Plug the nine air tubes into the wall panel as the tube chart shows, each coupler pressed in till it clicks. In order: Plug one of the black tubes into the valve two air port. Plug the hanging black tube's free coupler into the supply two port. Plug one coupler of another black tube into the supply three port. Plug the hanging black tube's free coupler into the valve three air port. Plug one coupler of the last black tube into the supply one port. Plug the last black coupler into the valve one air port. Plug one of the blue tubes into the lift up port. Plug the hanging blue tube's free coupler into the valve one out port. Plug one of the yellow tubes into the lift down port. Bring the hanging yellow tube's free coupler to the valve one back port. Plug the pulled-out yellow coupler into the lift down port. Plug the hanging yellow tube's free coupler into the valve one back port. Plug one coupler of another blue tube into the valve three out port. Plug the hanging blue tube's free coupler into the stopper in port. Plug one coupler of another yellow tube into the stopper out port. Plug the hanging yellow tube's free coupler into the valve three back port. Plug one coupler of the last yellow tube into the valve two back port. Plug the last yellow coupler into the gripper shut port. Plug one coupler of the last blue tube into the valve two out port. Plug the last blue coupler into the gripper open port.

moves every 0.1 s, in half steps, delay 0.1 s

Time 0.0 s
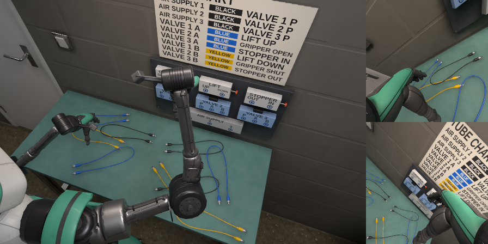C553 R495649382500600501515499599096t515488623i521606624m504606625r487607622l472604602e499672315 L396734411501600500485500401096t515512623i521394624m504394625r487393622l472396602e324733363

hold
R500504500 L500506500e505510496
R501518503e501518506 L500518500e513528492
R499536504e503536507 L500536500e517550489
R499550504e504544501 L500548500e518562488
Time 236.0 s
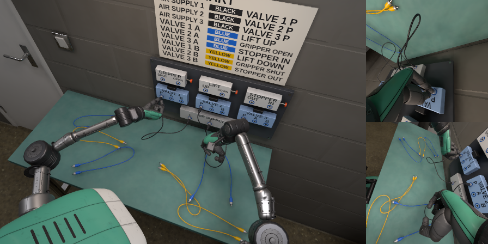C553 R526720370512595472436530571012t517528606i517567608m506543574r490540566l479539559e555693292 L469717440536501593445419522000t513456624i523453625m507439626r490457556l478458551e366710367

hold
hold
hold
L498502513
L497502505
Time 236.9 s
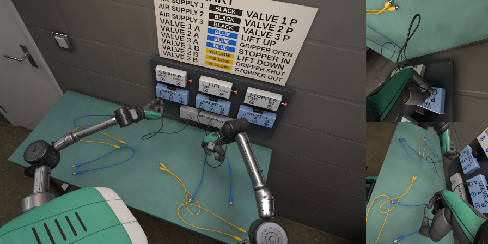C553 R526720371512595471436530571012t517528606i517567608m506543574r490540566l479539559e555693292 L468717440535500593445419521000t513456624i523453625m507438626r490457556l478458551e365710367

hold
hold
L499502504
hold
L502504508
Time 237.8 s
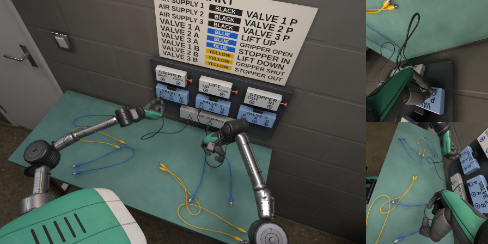C553 R526720370512595471436530571012t517528606i517567608m506543574r490540566l479539559e555693292 L469717440535500594445419521000t513456624i523453624m506439626r490457556l478458551e366709368

hold
Lt503494498m500507498r500501502l500501502
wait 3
L501502510
L498502503
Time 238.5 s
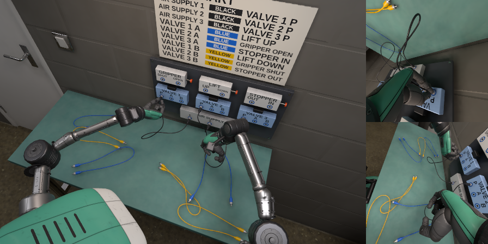C553 R526720370512595471436530571012t517528606i517567608m506543574r490540566l479539559e555693292 L469717441535501594445419521000t512456623i523452624m506439626r490459559l478459554e366709368

L498502499r500500501l501500501
L498500499
L498498499
Lt503493498i500503499r500499499l500500499
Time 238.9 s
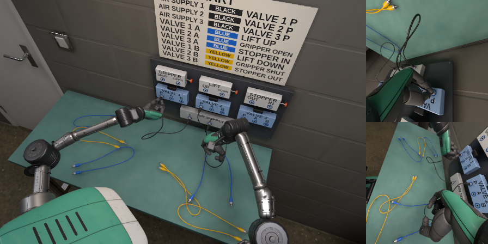C553 R526720371512595471436530571012t517528606i517567608m506543574r490540566l479539559e555693292 L469718440535500594445419521000t513456623i523452624m506439626r490459560l479459554e365709368

Lm500508497r500499498l500500498
Li499503499r500499497
Lt502495498i499501500m499507497l500499498
L498500499t502495499l500499499
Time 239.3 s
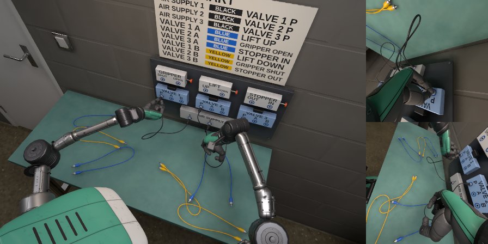C553 R526720371512595471436530571012t517528606i517567608m506543574r490540566l479539559e555693292 L469717440535500594445419521000t513456624i524452624m507439627r490458558l478459553e365709367

Lt503494498
Lt503492498i499503499
R501500498500502500500 Lt503493497m500507497
R504504493498510496500 Lt503499499i500497500m500504498r500500502l501501501
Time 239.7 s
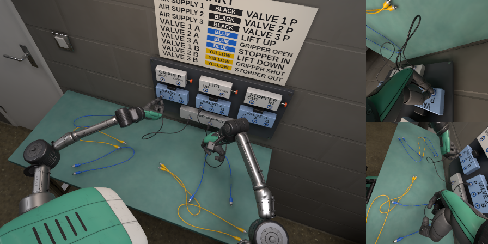C553 R526720371512595471436530571012t517528606i517567608m506543574r490540566l479539559e555693292 L468718440535500594445419521000t513456624i523452625m506439626r490458557l478458552e365709367

R509508489494520494500 Lt502510500i501488501m500497498r500503503l501502505
R513510484494530491500 L499498497t502518501i502482501m500493499r500501505l501503505
R515510481492534490500 L498498492t501517501i501484501m500492499r500501504l500501506
R518512480493536488500e508490477 L493498478i500488500
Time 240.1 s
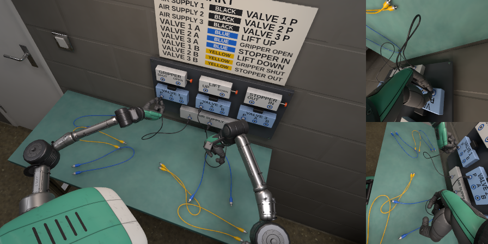C553 R528722369511593466448534578012t517528606i517567608m506543574r490540566l479539559e556693290 L468718440535500594445419521010t515464624i524442625m506436625r490460560l479461556e365709367

R518514480493536488500 L486500462i499495500m500498500r500500502l500500502
R516512479492536490500 L481498445r500500502l500500501
R516512479492536490500 L480498432r500500502
R518512480492536487500 L499492428500510500500r500500502
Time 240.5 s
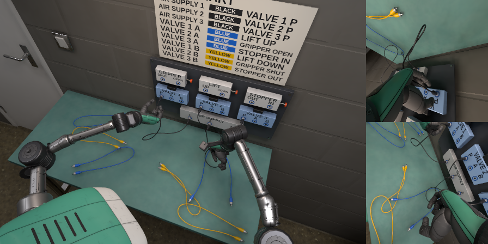C553 R531725364508591459473542587012t517528606i517567608m506543574r490540566l479539559e558692286 L465718432535500594445419521028t515475624i524431626m506431625r490459564l479461559e360709365

R518514480490536489500 L525486425501520498500
R518514480492536490500 L540482421501524498500
R519512479493536488500 L545482417501526498500
R517512478493536488500 L544480414501526498500
